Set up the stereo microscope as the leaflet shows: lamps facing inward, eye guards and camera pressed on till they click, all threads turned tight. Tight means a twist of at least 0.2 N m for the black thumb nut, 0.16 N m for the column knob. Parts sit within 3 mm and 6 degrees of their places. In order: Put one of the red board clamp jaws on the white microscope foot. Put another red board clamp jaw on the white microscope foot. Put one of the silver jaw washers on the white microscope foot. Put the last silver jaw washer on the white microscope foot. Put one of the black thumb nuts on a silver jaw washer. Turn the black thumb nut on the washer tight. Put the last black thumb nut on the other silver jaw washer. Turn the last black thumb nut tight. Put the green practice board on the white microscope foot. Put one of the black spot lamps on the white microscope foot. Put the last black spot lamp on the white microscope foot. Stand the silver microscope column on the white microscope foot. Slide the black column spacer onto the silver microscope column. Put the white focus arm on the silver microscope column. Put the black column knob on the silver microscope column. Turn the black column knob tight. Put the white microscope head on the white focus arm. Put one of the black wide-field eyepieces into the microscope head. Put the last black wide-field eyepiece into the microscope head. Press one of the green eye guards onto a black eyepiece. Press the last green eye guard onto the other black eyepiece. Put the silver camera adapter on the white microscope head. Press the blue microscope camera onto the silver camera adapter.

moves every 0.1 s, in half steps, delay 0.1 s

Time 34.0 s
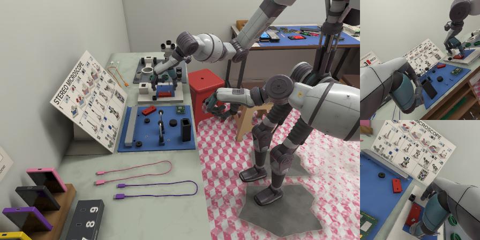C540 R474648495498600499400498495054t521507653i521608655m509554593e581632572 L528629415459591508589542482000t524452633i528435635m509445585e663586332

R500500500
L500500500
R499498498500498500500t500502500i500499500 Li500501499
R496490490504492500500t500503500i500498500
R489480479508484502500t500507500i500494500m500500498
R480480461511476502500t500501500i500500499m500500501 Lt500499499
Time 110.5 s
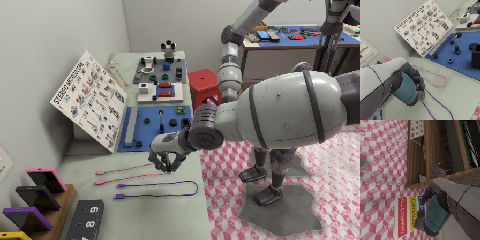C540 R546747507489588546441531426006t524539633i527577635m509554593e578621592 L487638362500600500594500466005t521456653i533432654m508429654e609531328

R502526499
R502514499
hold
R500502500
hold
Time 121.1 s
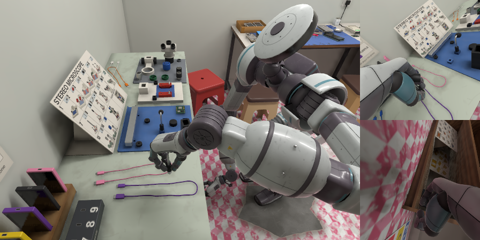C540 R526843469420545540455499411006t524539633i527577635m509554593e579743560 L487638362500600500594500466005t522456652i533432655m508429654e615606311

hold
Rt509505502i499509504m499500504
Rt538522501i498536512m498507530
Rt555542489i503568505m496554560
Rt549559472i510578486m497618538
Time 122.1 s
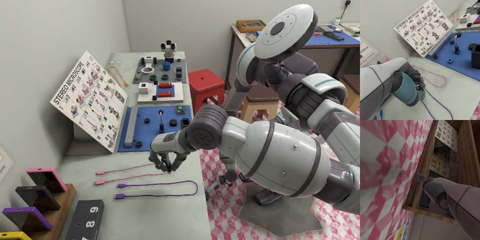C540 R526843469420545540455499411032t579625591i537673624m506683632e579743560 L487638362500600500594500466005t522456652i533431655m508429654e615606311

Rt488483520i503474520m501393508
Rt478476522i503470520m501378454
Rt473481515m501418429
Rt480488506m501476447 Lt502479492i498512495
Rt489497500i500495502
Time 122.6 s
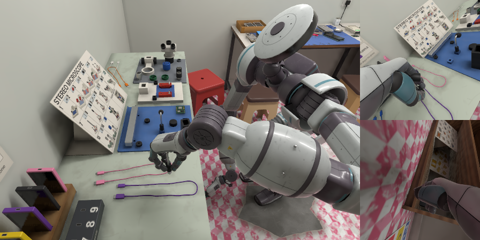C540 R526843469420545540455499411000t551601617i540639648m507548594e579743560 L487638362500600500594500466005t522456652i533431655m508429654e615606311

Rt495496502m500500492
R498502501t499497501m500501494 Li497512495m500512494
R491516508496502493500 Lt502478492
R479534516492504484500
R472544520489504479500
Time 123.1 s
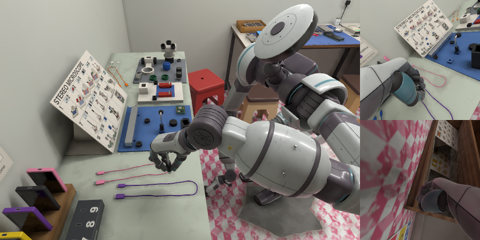C540 R524846470423550540454499411000t545596617i540636649m508550580e578743560 L487638362500600500594500466005t522456652i534432654m509429654e615606311

R472544520488504477500
R471540518491504482500
R469534515494502490500
R471524507499500498500
R471514502504500507500e484504479
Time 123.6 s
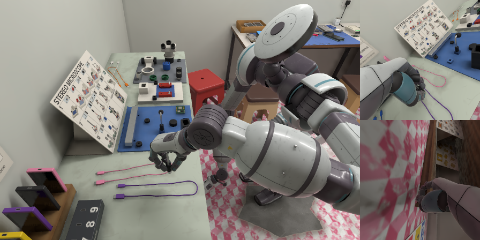C540 R517856475431561538451499413000t545596618i540636650m508550580e575742561 L487638362500600500594500466005t522456652i534432654m509429654e615606311

R473510498506498510500e487506473
R474508500508498512500e492506472
R483504499505498511500
hold
R500500500
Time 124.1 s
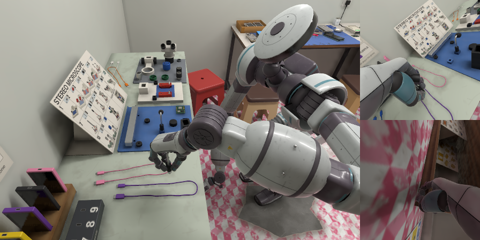C540 R511858474425553540453499412000t545596618i540636650m508550580e572744555 L487638362500600500594500466005t522456652i534432654m509429654e615606311

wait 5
R500498500
hold
R500500500
hold
R499500498
R492500498502500499500
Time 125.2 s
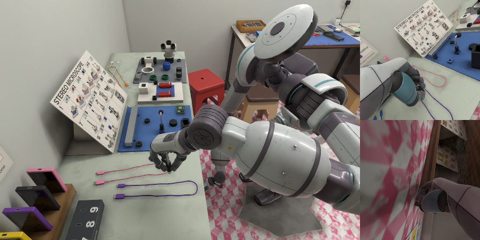C540 R511858474425553540453499412000t545596618i540636650m508550580e572744554 L487638362500600500594500466005t522456652i534432654m509429654e615606311

R487502499
R485502498503498501500
R489502498
R492504498
R493506500
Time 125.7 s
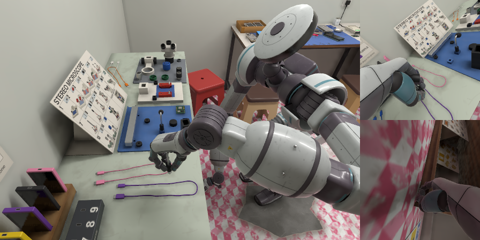C540 R509858474425552539454500411000t545596618i541635650m508550580e571744554 L487638362500600500594500466005t522456652i534432654m509429654e615606311

R493506500i499502499
R494506502
Ri500503499
hold
hold
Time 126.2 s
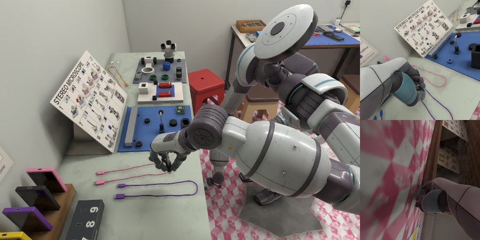C540 R509859474424553538455500411000t545596618i540635650m508550580e571744553 L487638362500600500594500466005t522456652i534432654m509429654e615606311

R496504500
R500504500i501503499
R506504501501504502500 Lt501478492
R510504501500504500500
R514502500499504498500
R514502500497502495500
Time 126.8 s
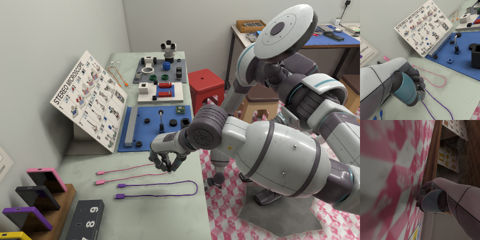C540 R510860474425553539453499412000t545596618i539638649m508550580e572744552 L487638362500600500594500466005t521456652i533432654m509429654e615606311

R516502499497502492500
R515500502497502492500i502499501
R517500501497502492500
R515500502496500493500i502498501
R510502501497500495500i502497501
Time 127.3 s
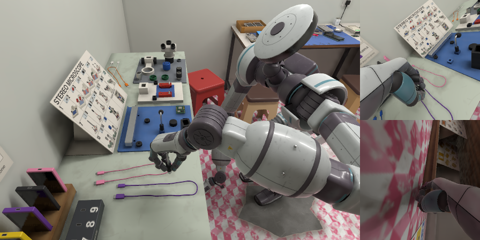C540 R514860474429558539451499413000t545596618i540638649m508550580e574744555 L487638362500600500594500466005t521456652i533432654m509429654e615606311

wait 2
Ri502499500
R500500500
R500494500i503498500
R500486500i502497501
R500480500
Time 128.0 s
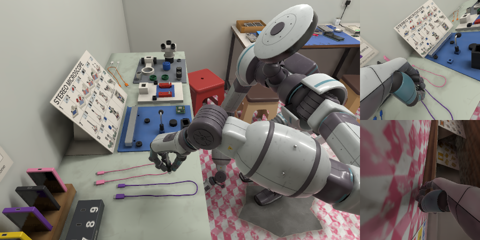C540 R515859474430560538451498413000t545596618i542636649m508550580e574743557 L487638362500600500594500466005t521456652i533432654m509429654e615606311

R500480500i498500500
hold
R498496501
Re493498500
hold
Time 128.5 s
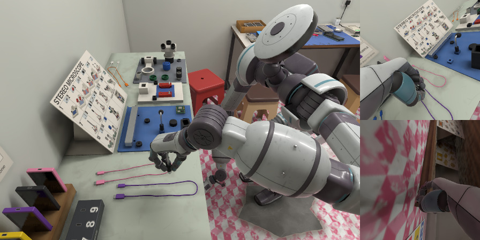C540 R515856474430560538451499413000t545596618i540636650m508550580e574743559 L487638362500600500594500466005t521456652i533432654m509429654e615606311

hold
R512494511511504498500
R522486524520508494500
R528484529525510494500
R525484532525510494500
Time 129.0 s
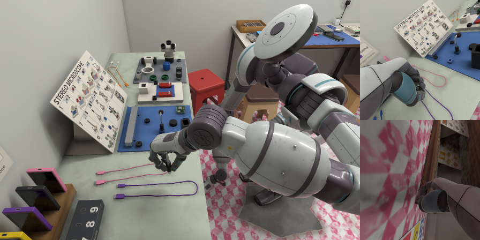C540 R518855477432558544449506414000t545596618i540636649m508550580e575743561 L487638362500600500594500466005t521456652i533432654m509429654e615606311

R527484530525510494500
R526486529523510495500
R515490516515508498500
hold
hold
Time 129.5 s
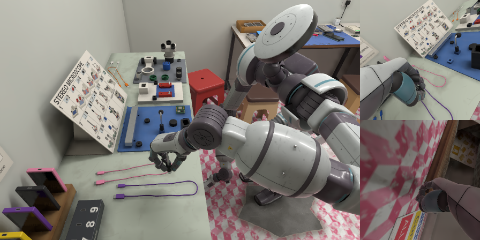C540 R524851485439551560443524421000t545596618i540636649m508550580e579743562 L487638362500600500594500466005t521456652i533432654m509429654e615606311

hold
Ri496498501
Ri497507497
Ri497507497
Ri497507497
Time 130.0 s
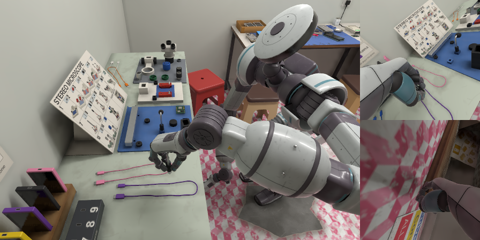C540 R524850485439551561443524422000t545596618i537639648m508550580e580743562 L487638362500600500594500466005t521456652i533432654m509429654e615606311

Ri497507497
Ri498507497
Ri500506497
Ri501506496
Ri501506496
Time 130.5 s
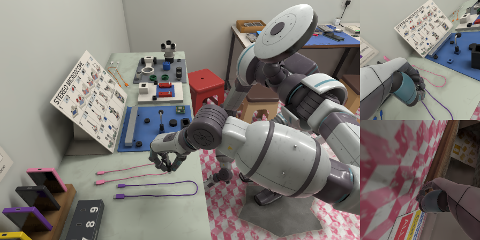C540 R524850485439551561443524422000t545596618i534650644m508550580e580743562 L487638362500600500594500466005t521456652i533432654m509429654e615606311

Ri501506496
Ri500506496
Ri500506496
Ri500506496
R496504500i501505496
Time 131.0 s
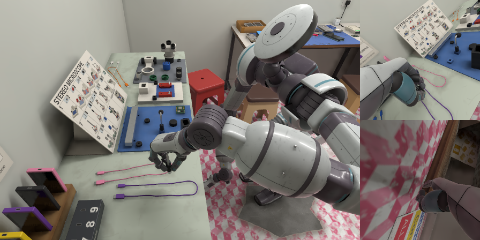C540 R524850485439551561443524422000t545596618i535661636m508550580e580743562 L487638362500600500594500466005t521456652i533432654m509429654e615606311

R490506499e488500493
R486508500i500503498
R486508500i500504496
R488508500i500502498
R487508499i500502498
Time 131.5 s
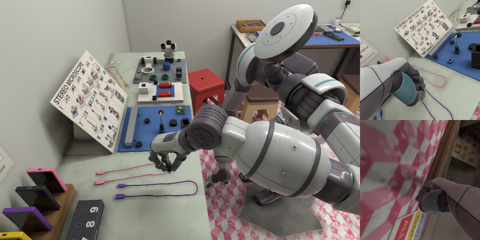C540 R521852485439551561443524422000t545596618i536665633m508550580e578743560 L487638362500600500594500466005t521456652i533432654m509429654e615606311

R487508499i500503498
R488508500i500503498
Ri500502498
R497502499i500502498
hold
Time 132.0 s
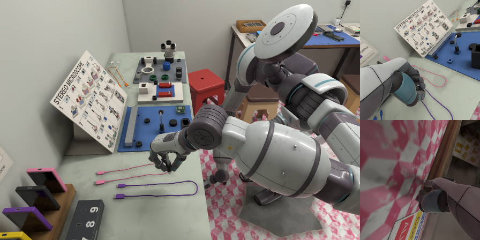C540 R518854485439551561443524422000t545596618i536666632m508550580e577743559 L487638362500600500594500466005t521456652i533432654m509429654e615606311

hold
R493502500499494503500
R485504498498488504500
R480506499498486504500
R478506500498486504500
R481508500497486502500
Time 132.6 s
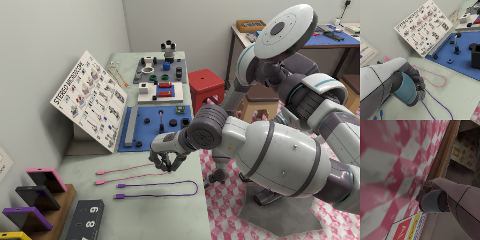C540 R514855484432550554449522417000t545596618i536666632m508550580e574742560 L487638362500600500594500466005t521456652i533432654m509429654e615606311

R482508497495486503500
R482506497495488503500
R481504500498490504500
R483504499499494503500
R487504499500496500500
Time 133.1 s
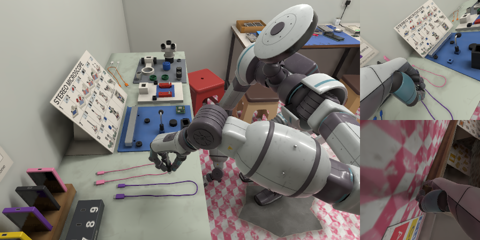C540 R510856483426549546457518412000t545596618i536666632m508550580e571741561 L487638362500600500594500466005t521456652i533432654m509429654e615606311

R487502499
R489500502
R493500500
Ri501502498
hold
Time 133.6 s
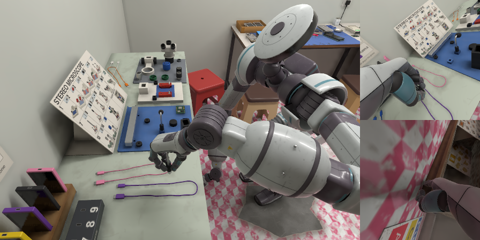C540 R507857483426549545458518411000t545596618i537666632m508550580e569741561 L487638362500600500594500466005t521456652i533432654m509429654e615606311

hold
R501500497
R504500495i499502498
R505500492
R503502493
R502504496
R500504500
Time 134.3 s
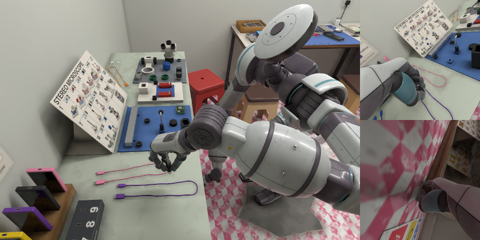C540 R508857482426549545458519411000t545596618i536666632m508550580e570742560 L487638362500600500594500466005t521456652i533432654m509429654e615606311

R500506500i501502498e494500494
R500506500
Ri503502498
R500502500i504502498
Ri505502498
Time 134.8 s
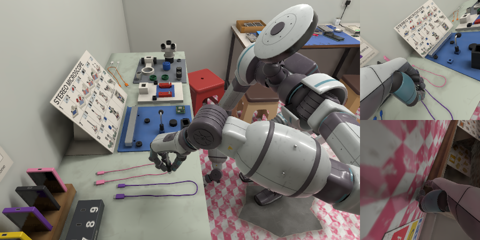C540 R508858482426549545458518411000t545596618i535666632m508550580e569742559 L487638362500600500594500466005t521456652i533432654m509429654e615606311

Ri505502498
R500502500i505502498
R500504500
hold
R504504500i505502498
R509504499
R512504500
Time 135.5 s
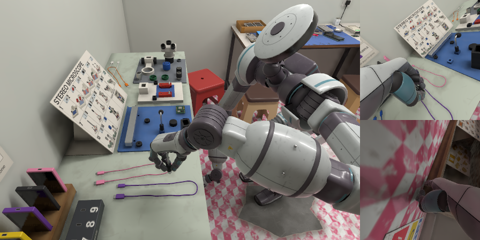C540 R508858482426550545458517411000t545596618i536668630m508550580e570742559 L487638362500600500594500466005t521456652i533432654m509429654e615606311

R513504501i505502498
R514502503i504502498
R517502501
R520502501i503502498
R522500500i503502498
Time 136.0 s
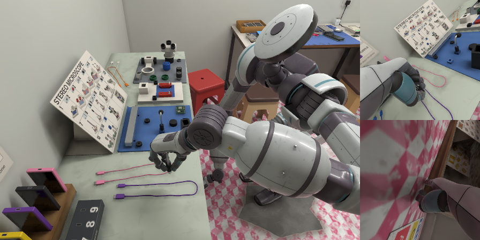C540 R511858482426549545457517411000t545596618i537671628m508550580e571742559 L487638362500600500594500466005t521456652i533432654m509429654e615606311

R524500501504498495500i503502498
R523498499505498492500i502502498
R523498499505500492500i502502498
R524498501506500494500i502502498
R524496501506500494500i502502498
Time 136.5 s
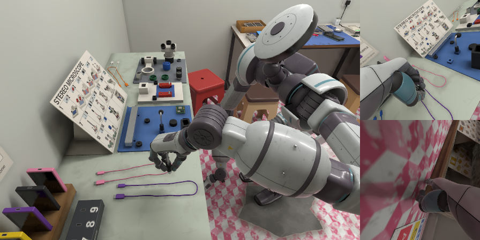C540 R518858482428552546458521412000t545596618i537674624m508550580e574742561 L487638362500600500594500466005t521456652i533432654m509429654e615606311

R524496501505498492500i503502498 Lt501478492i497513494
R524496501503498493500i503502498e498496511
R523496502503500493500i503502498
R522496500505500492500i502502498
R522496500505500492500i501502498
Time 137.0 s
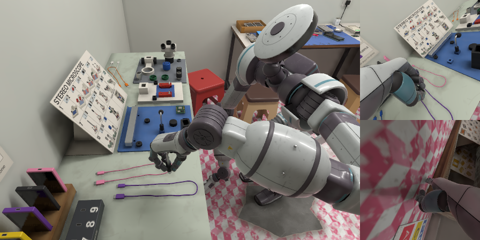C540 R524857482431555547460525412000t545596618i538676621m508550580e574741564 L487638362500600500594500466005t521456652i533432654m509429654e615606311

R522496500503500493500i501502498
R522498500504500495500i500502497
hold
Ri499501498
R500500500i499498503
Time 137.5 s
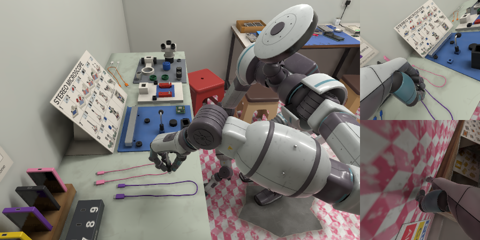C540 R529856482433556549461529413000t545596618i537679618m508550580e576741565 L487638362500600500594500466005t521456652i533432654m509429654e615606311

Ri499495505
R500498500i500494506
R496488500i501495505
R488480503502502503500i502496505
R474486504503504508500i501500500
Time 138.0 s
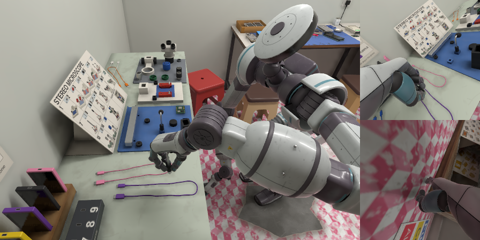C540 R528854482433556549461529413000t545596618i537673624m508550580e576741566 L487638362500600500594500466005t521456652i533432654m509429654e615606311

R465498505503506512500i500502498
R459504507502508515500i499503497
R459506507502508515500
R458506508504508514500e490508469
R461506506503508512500e488506470
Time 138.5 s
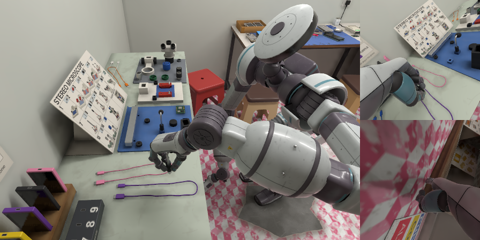C540 R517854485430546555451526417000t545596618i537675623m508550580e575743560 L487638362500600500594500466005t521456652i533432654m509429654e615606311

R475504502501504509500
hold
R501500502500500500500
hold
R500500500i501503496
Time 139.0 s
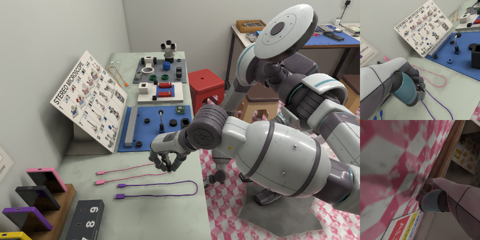C540 R514854485430543557448525418000t545596618i537675623m508550580e574743558 L487638362500600500594500466005t521456652i533432654m509429654e615606311

hold
hold
hold
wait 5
Lt502478492i497512495m499513493
hold
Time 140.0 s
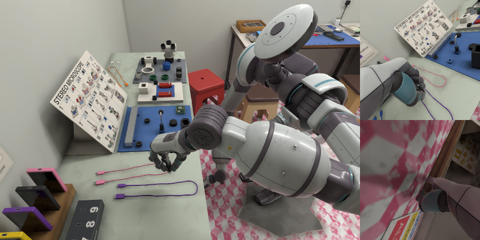C540 R514854485430543557449525418000t545596618i538678619m508550580e574743558 L487638362500600500594500466005t521456652i533432654m509429654e615606311

hold
R493502500
R486502500
R483502499
R485502498
